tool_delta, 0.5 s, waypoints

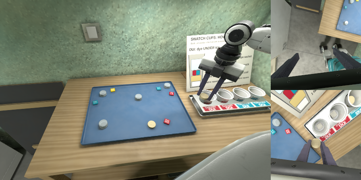R 306 382 379, -1 100 0, 74 0 -68, 35. L -373 65 26, 0 100 0, 88 0 47, 128. Base. Head -28 43. Camera 491, 0 68 73, 100 0 0

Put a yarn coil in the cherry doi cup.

R601553500500501500496 B500500500 E500500
